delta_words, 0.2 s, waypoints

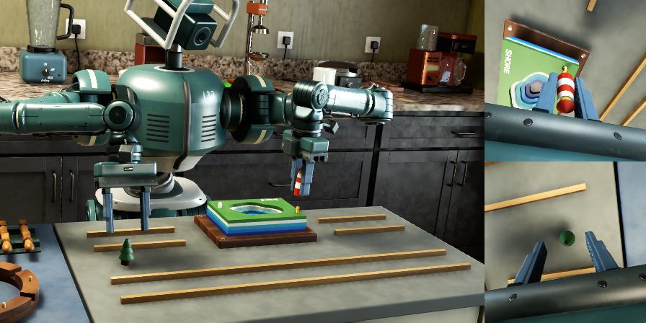R -180 460 1252, 13 95 -30, -91 0 -41, 56. L 164 423 1477, 0 100 0, 50 0 -87, 23. Base. Camera 537, 2 25 97, 100 -8 0

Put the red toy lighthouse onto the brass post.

R near 1 tipaway 0 L down 15 tipaway 0 close 6 B501500500
